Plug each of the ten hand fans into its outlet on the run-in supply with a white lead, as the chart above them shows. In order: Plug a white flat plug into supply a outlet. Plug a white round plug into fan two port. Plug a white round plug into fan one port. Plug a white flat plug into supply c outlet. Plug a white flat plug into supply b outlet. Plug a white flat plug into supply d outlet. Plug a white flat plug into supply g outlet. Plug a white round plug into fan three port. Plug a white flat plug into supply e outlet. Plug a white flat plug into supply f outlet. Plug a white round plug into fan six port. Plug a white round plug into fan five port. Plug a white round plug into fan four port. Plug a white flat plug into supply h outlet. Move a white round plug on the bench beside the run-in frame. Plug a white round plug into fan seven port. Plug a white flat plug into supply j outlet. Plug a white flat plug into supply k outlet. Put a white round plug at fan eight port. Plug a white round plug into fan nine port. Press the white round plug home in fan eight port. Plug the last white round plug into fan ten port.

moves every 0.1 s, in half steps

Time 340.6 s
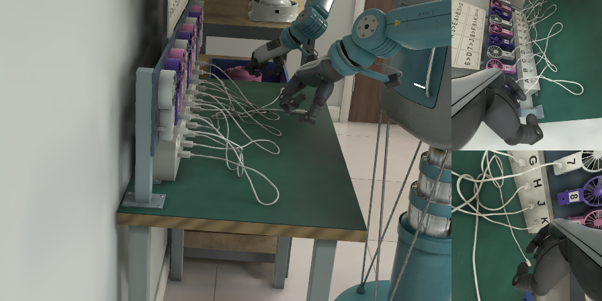C523 R537633708495586551400500491011t517528607i518565608m506543574e591545736 L538601531457587476548499412018t517476606i517430608m507456575e620534477

R522504482500538500500
R522504482500538500500
R522504482500538500500
R522504482500538500500
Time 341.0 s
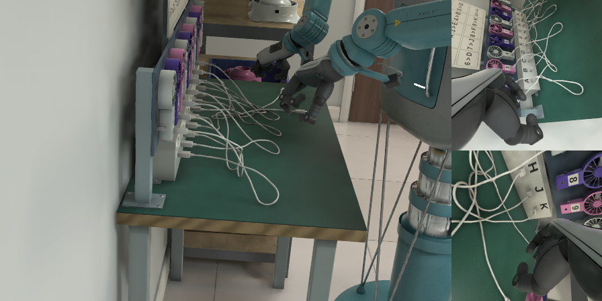C523 R543634704509586550402500519011t517528607i518565608m506543574e583550733 L538601531457587476548499412018t517476606i517430608m507456575e620534477

R522504482500538500500
R524504483500540498500
R524504483500540500500
R524504483500538500500
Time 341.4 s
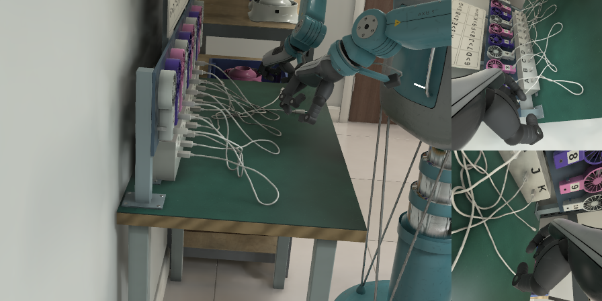C523 R548634700523586545412500547011t517528607i518565608m506543574e576556728 L538601531457587476548499412018t517476606i517430608m507456575e620534477

R522504482500538500500
R520504482498538500500
R521506480498538500500
R519510480500538500500
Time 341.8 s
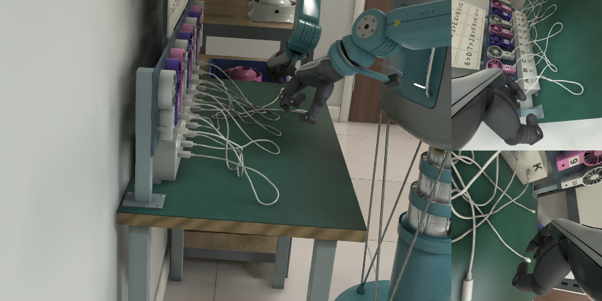C523 R554635696535587536428500569011t517528607i518565608m506543574e571560724 L538601531457587476548499412018t517476606i517430608m507456575e620534477

R519512480500538500500
R517510479500540500500
R517510477500540500500
R517510477500538500500e483514484
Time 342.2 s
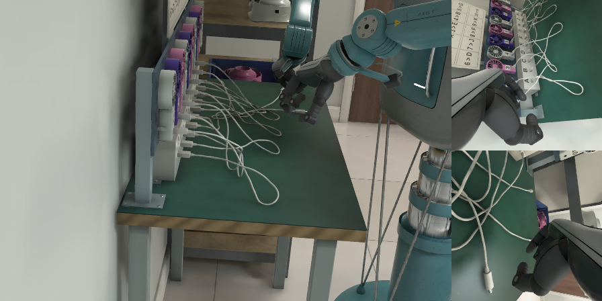C523 R558638691543587524451500587011t517528607i518565608m506543574e568565720 L538601531457587476548499412018t517476606i517430608m507456575e620534477

R519512480500538500500
R517512479500538502500
R519510480500536500500
R518510482500534500500
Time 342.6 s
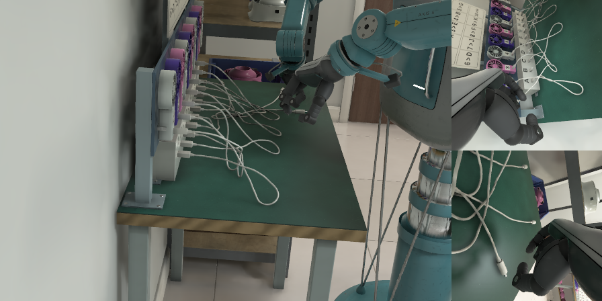C523 R562640686547587512477500597011t517528607i518565608m506543574e566568717 L538601531457587476548499412018t517476606i517430608m507456575e620534477

R511508486500526500500
R508506492500516500500
R505502495500508500500
hold
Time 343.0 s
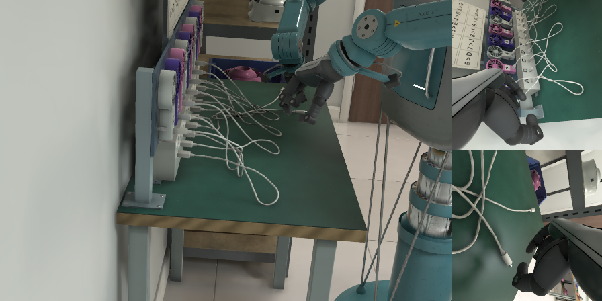C523 R564641684548587505491499600011t517528607i518565608m506543574e566569717 L538601531457587476548499412018t517476606i517430608m507456575e620534477

hold
hold
R500510502
R498524500498500500500
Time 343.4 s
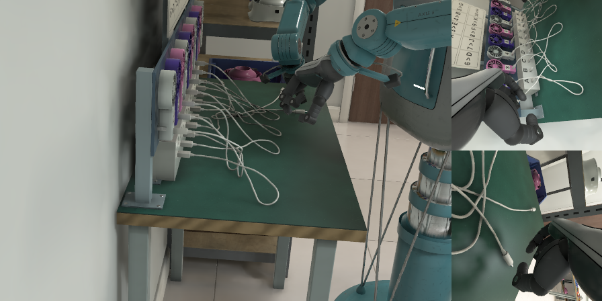C523 R564643684549587505491500600011t517528607i518565608m506543574e566570717 L538601531457587476548499412018t517476606i517430608m507456575e620534477

R498536500
R498540500
R500534498500500502500
R500526500
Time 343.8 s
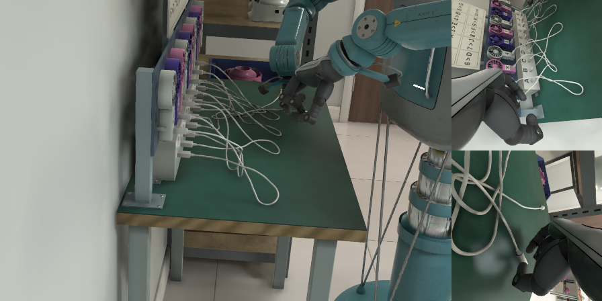C523 R564650683548587504491500600011t517528607i518565608m506543574e566573715 L538601531457587476548499412018t517476606i517430608m507456575e620534477

R502518500
R500512500
hold
R500506500
Rt501505500i501495501
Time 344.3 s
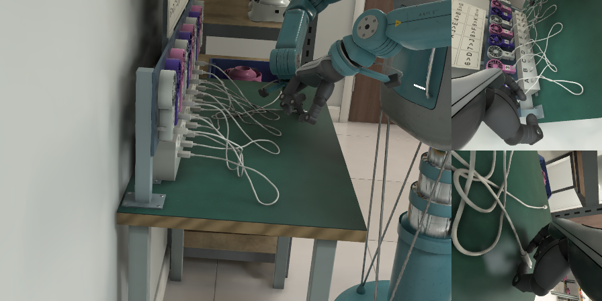C523 R564652684548588504491500600011t517528606i517565607m506543574e566574714 L538601531457587476548499412018t517476606i517430608m507456575e620534477

hold
hold
Ri500495500
Ri500495500
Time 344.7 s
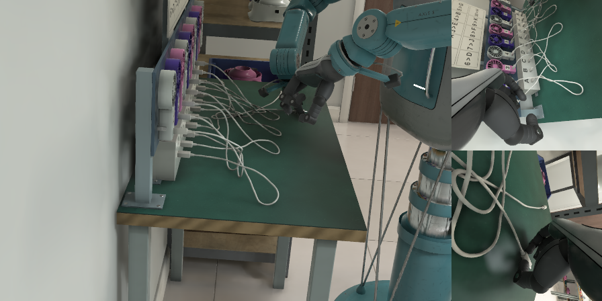C523 R564652684548588505491500600005t517533606i518562608m506543574e566574714 L538601531457587476548499412018t517476606i517430608m507456575e620534477

Rt500502500
Rt500502500i500496501
Rt500503500i500496501
Ri500496501
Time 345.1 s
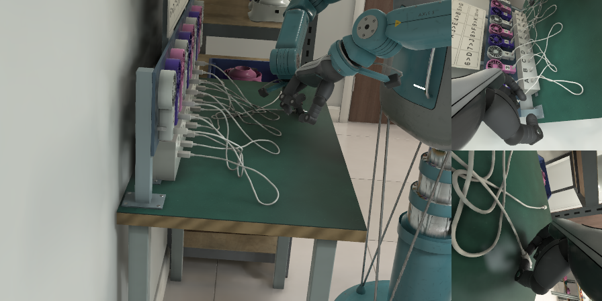C523 R564652684548588504491500600001t517535606i518559607m506543574e566574714 L538601531457587476548499412018t517476606i517430608m507456575e620534477

Rt501502498i501497498m500500499
Rt502511494i502489494m500500497
Rt503518488i504483488
R498498498t503520487i504481488m500500497
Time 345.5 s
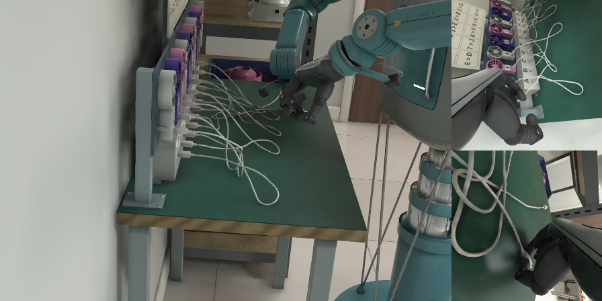C523 R564652684548588504491500600000t517536606i518558607m506543572e566574714 L538601531457587476548499412018t517476606i517430608m507456575e620534477

R500488498t503521487i504480488m500500497
R498474500500498500500t503520488i504481489m500500497
R496466499500494502500t502516490i503485490m500500497
R492466498499484504500t502512493i502489493m500500497
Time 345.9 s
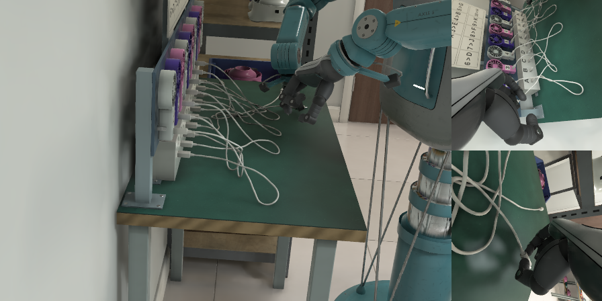C523 R563647683547588505489500599000t518535607i519557608m507543569e566572715 L538601531457587476548499412018t517476606i517430608m507456575e620534477

R488472499499474506500t501510494i502491494m500500497e493482505
R484476500498466508500m500500497
R482478500498464508500m500500497
R482478500498464510500
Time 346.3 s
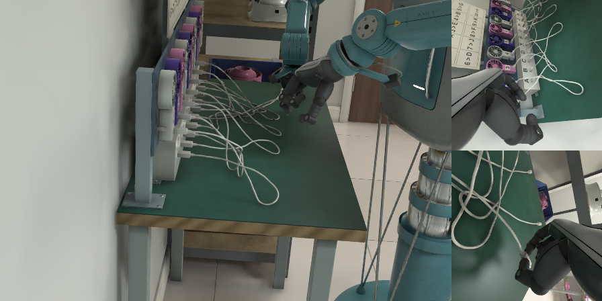C523 R560642684540590514467500594000t518535606i520557608m507543565e565569717 L538601531457587476548499412018t517476606i517430608m507456575e620534477

R484478500496464509500
R484478500494462507500m500501499
R482478500494462507500
R480478500496464507500t502512493i501489493
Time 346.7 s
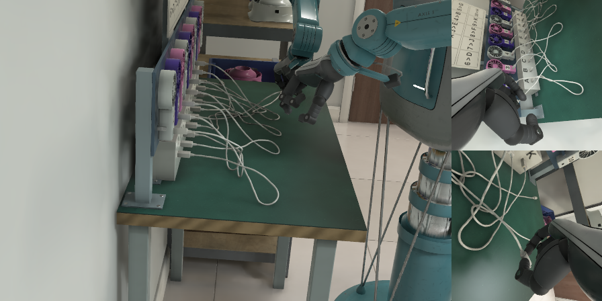C523 R556637684530593520442501582000t518535606i520557608m507544563e567565720 L538601531457587476548499412018t517476606i517430608m507456575e620534477

R475480501497464505500m500501499
R473482502497464505500t501510495i501491495
R472482504495462503500
R471480504495462503500
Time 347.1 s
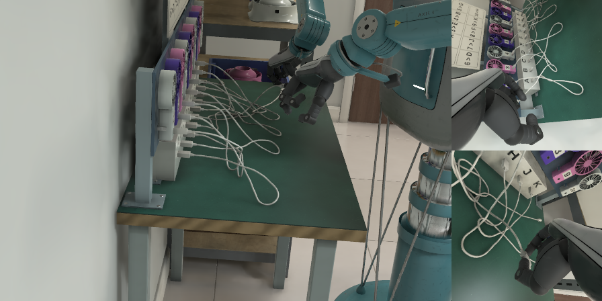C523 R550633685521595525422501563001t518535606i519557608m507545562e570560724 L538601531457587476548499412018t517476606i517430608m507456575e620534477

R471480504497462503500
R472480504497462503500
R472480504495462503500
R472482504494464501500
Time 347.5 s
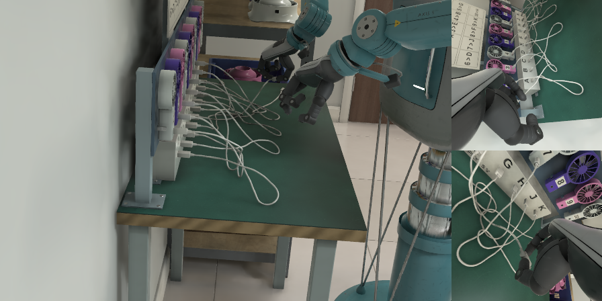C523 R543629685511596527408500539001t518535606i519557608m507545562e576554729 L538601531457587476548499412018t517476606i517430608m507456575e620534477

R472482504496462501500
R472482504498462502500
R472484504498462502500t501511494i502490494
R474488505498462500500t501510494i501491494
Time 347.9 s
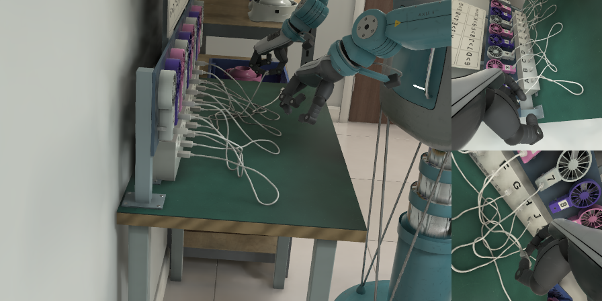C523 R537625686504596527401500512001t518535606i519557608m507545562e583548734 L538601531457587476548499412018t517476606i517430608m507456575e620534477

R476488505498464500500t501511494i501490494
R476488507500464502500t501513492i501488492
R476488507500462502500t501510495i502491495
R474488505498462500500t501512493i501489493
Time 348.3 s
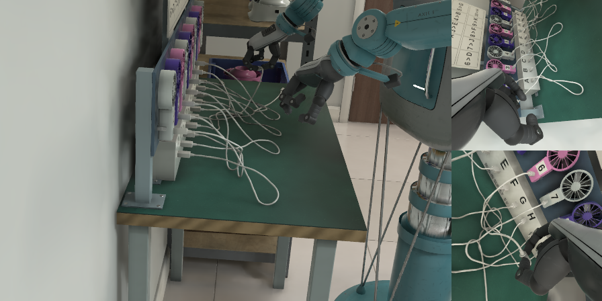C523 R532623687496596527401500484000t517536606i522557608m507545562e590544736 L538601531457587476548499412018t517476606i517430608m507456575e620534477

R474488507498462500500t502513492i499487491
R476488507500462500500t503516491i503485490
R476490507502462500500t503514492i503487491
R476492507502464500500t502516491i502485490
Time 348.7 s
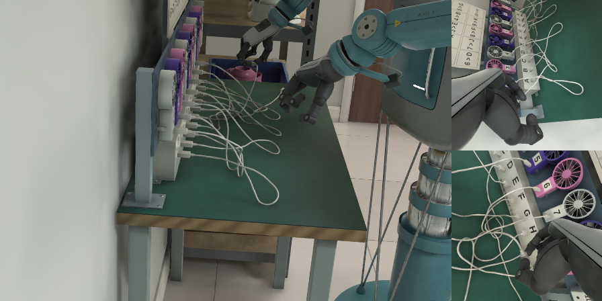C523 R526620689489596525410501457001t518535606i518557608m507545562e595540737 L538601531457587476548499412018t517476606i517430608m507456575e620534477

R478494505503464503500t503518488i504483488
R478494505503462503500t502521487i504482487
R480494508503462503500t503522486i505481486
R478494507503462503500t503523485i505479485e503500503
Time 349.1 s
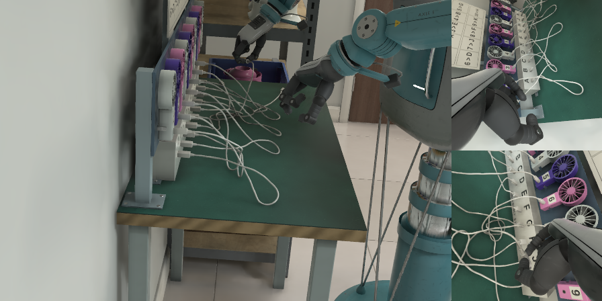C523 R521619690481595523425501434001t518535607i519557608m507545562e596539738 L538601531457587476548499412018t517476606i517430608m507456575e620534477

R478496507503462505500
R478496505503462505500
R478498507505462505500
R472496506505462507500
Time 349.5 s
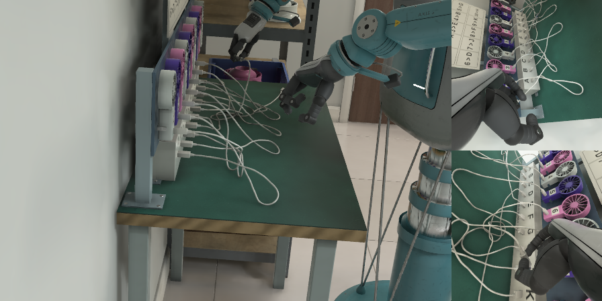C523 R516618691472594519446501416001t518535607i518557608m507545562e594539737 L538601531457587476548499412018t517476606i517430608m507456575e620534477

R468498507505462507500
R465500509504462509500
R463502508504462509500
R464502506502464509500
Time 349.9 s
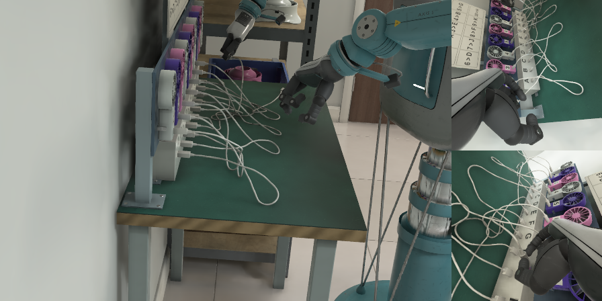C523 R508618693462592513470501404001t518535607i518557608m507545562e590542736 L538601531457587476548499412018t517476606i517430608m507456575e620534477

R464500506502464511500
R464500506502468511500
R464500504500474508500t502522486i504481486
R467500503501484504500t502520488i504482488
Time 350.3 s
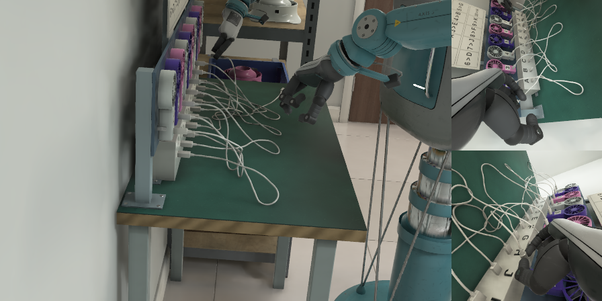C523 R500618693454589503493500400001t518535607i519557608m507545562e583546734 L538601531457587476548499412018t517476606i517430608m507456575e620534477

R473500502t501516491i503486491m500500499
R483500502t501511493i502489493
R491500502
hold
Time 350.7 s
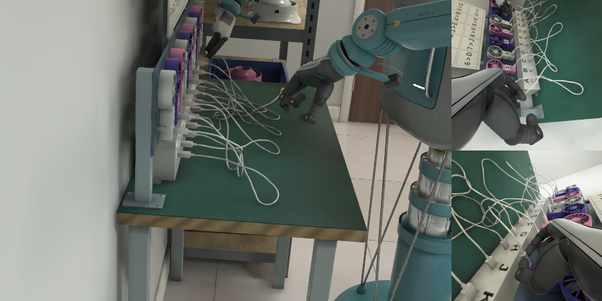C523 R496618694453588502496501400001t518535607i519557608m507545562e580548732 L538601531457587476548499412018t517476606i517430608m507456575e620534477

hold
hold
R499500496
R497502495
R495502497
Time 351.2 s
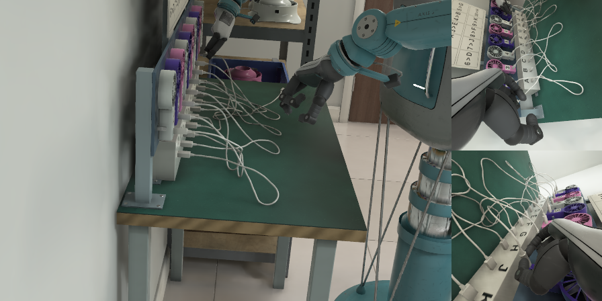C523 R496618693453588503496501400001t518535607i519557608m507545561e580548732 L538601531457587476548499412018t517476606i517430608m507456575e620534477

R494500499
R494500501
R494500501
hold
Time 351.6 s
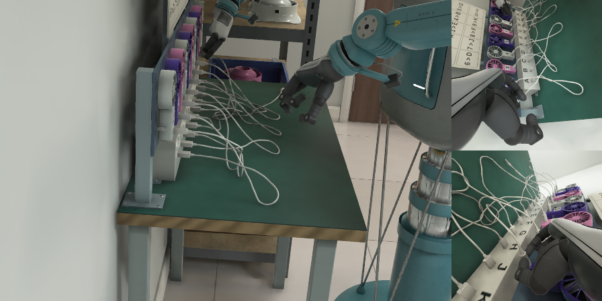C523 R494618693453588503496501400001t518535607i519557608m507545561e579548731 L538601531457587476548499412018t517476606i517430608m507456575e620534477

R496500499
R496500499
R496500501
R496500501
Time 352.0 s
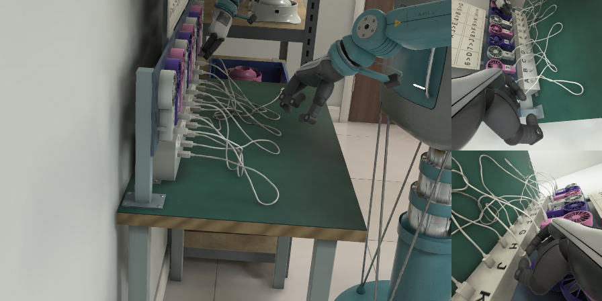C523 R494618693453588503496501400001t519535607i519557608m507545561e578549731 L538601531457587476548499412018t517476606i517430608m507456575e620534477

hold
Rt500514492i502488492m500500501
Rt500516491i503486491
Rt500518489i502484489
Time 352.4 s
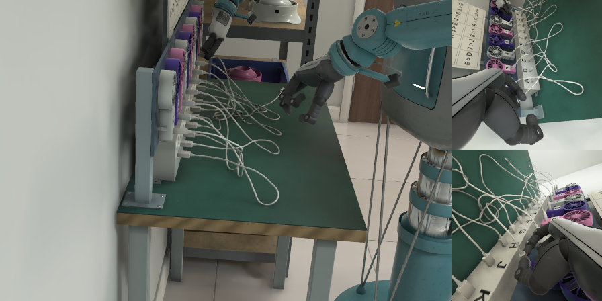C523 R493618694453588503495501400000t518535606i521556608m507545562e578549731 L538601531457587476548499412018t517476606i517430608m507456575e620534477

Rt501520488i501482488
Rt503522486i504480486
Rt503523484i504479484
R496496499
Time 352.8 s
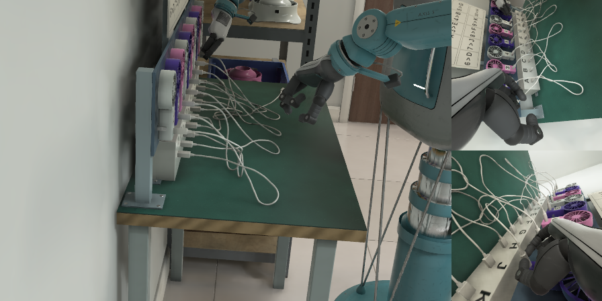C523 R494618693454589503496501400001t518535607i519557608m507545562e578549731 L538601531457587476548499412018t517476606i517430608m507456575e620534477

R494496501t503523484
R489496502
R485496501
R487496501500500502500
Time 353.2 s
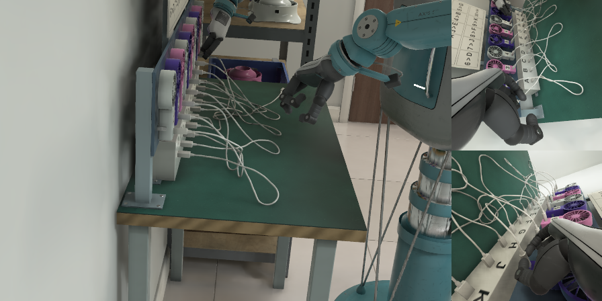C523 R493618693454589502496501400001t519535607i519557608m507545562e577549731 L538601531457587476548499412018t517476606i517430608m507456575e620534477

hold
R491498502
hold
hold
R493498503t500518489i503484489
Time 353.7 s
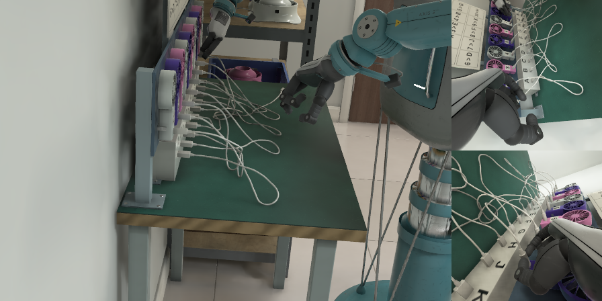C523 R493618693453588502496500400001t519535607i519557608m507545562e577549731 L538601531457587476548499412018t517476606i517430608m507456575e620534477

R498500502t500507497i501494497
Rt500499500i500501500
Rt500498500
Rt500498500i500502500
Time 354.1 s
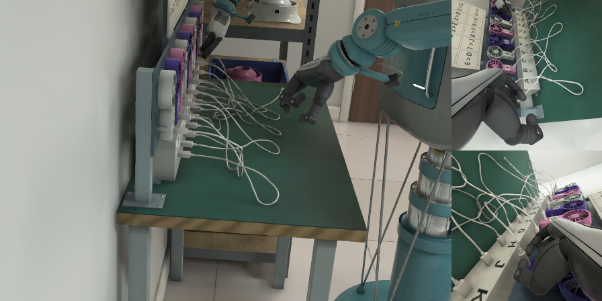C523 R492618693453588502496500400002t519534607i519558608m507545562e578549731 L538601531457587476548499412018t517476606i517430608m507456575e620534477

Rt500497500i500503500
Rt500495501i499506500m500499502
Rt499496500m500499506
Rt499498500
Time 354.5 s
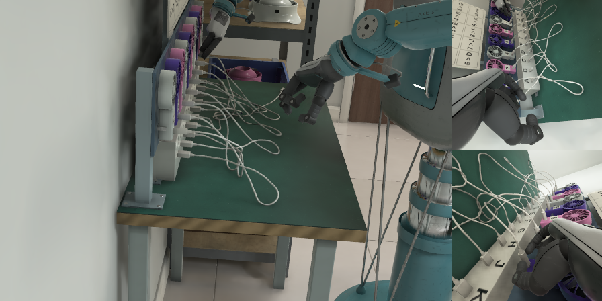C523 R492618693453588502496500400009t519530607i518563608m507544566e577549731 L538601531457587476548499412018t517476606i517430608m507456575e620534477

R502500500t499500499m500500506
R509502498m500500506
R517504498
R519504498m500500504
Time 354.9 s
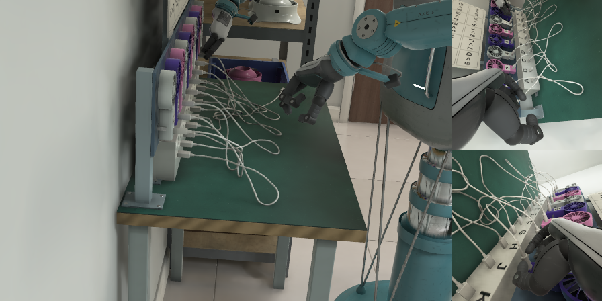C523 R495618693453588502496500400009t518530607i518564608m507544573e579549731 L538601531457587476548499412018t517476606i517430608m507456575e620534477

R517504498
R511504498
hold
hold
Rt500503500i500497500
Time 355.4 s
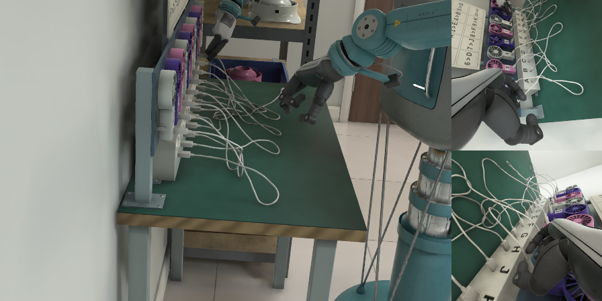C523 R496619693453588502496500400009t518530607i518564608m507544574e580548732 L538601531457587476548499412018t517476606i517430608m507456575e620534477

Rt500505500i501495500
Ri501495500
Ri501495500
Rt500502500i500497500
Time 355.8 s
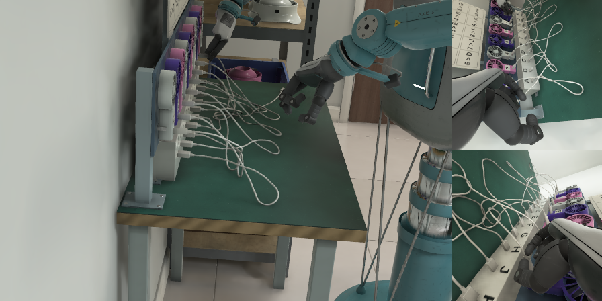C523 R496619693453588502496500400001t518535607i519558608m507544574e580548732 L538601531457587476548499412018t517476606i517430608m507456575e620534477

hold
Rt500502500
Rt500499499i500498499
Rt500502497i501495497m500500498
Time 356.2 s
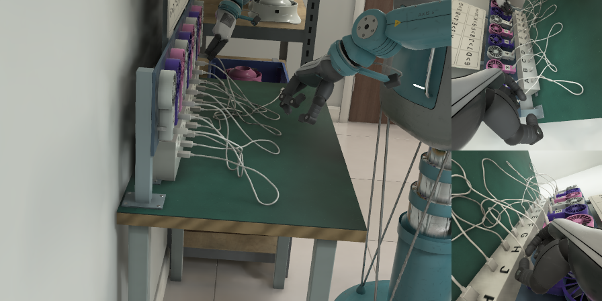C523 R496619693453588502496500400000t518535606i519556608m507544574e580548732 L538601531457587476548499412018t517476606i517430608m507456575e620534477

R498498502t500505496i501492496m500500497
R495496505t500502498i500497498m500500497
R493496505t500501500i500498500m500500497
R489496504t500502500m500500497
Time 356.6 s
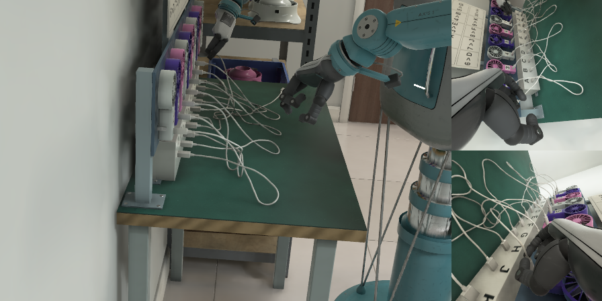C523 R496619693453588502496500400000t518536605i519553606m507544570e580548732 L538601531457587476548499412018t517476606i517430608m507456575e620534477

R483498502m500500497
R479496504i500498500m500500497
R481498504m500500497
R481498504
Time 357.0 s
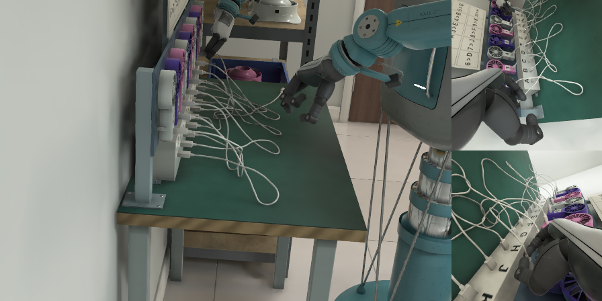C523 R495618693454589502497500400000t519536605i519554607m507544567e579549731 L538601531457587476548499412018t517476606i517430608m507456575e620534477

Rt499501500i500498500
Rm500500501
Ri500499500
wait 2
Rt499500500i500499500
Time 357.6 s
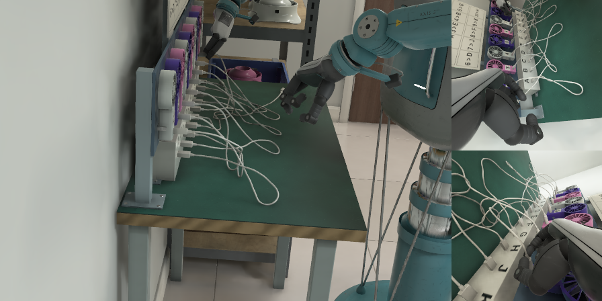C523 R495618693454589502497500400000t520536605i519554607m507544567e579549731 L538601531457587476548499412018t517476606i517430608m507456575e620534477

R487498503t500499500i500500501m500500499
R491498502t500498500i500501500
R498498502t499497500i500502500
R506494501t498497501i499502500
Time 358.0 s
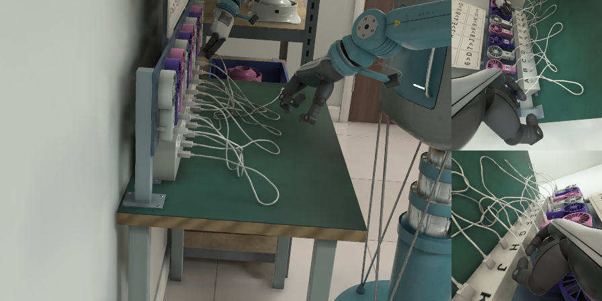C523 R495618693453588502496500400001t521534605i519556607m507544566e579548732 L538601531457587476548499412018t517476606i517430608m507456575e620534477

R515488499t498494502i499507500m500500502
R527482498t498493501i499510500m500499504
R535478499500502498500t498497500i499508500m500499505
R534482501500510498500t498500500m499500505
